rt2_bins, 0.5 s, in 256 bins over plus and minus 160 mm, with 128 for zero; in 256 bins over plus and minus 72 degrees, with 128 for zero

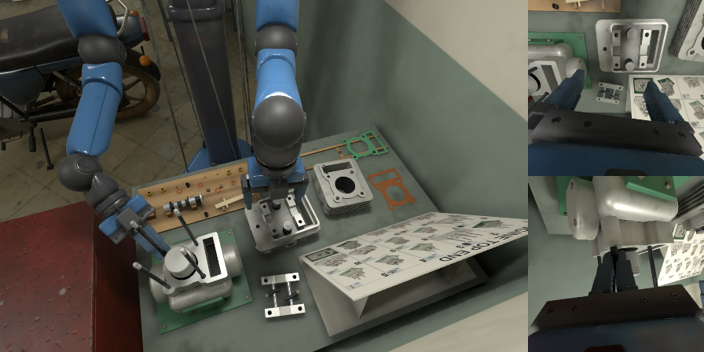R 593 -115 142, 60 55 -58, -68 74 -1, 10. L 540 135 214, 0 0 -100, 0 100 0, 94. Base. Camera 803 73 714, -54 9 -84, 15 99 1

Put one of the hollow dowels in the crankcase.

0 131 127 127 128 128 132 254 128 128 128 128 128 128 0 128 128 128
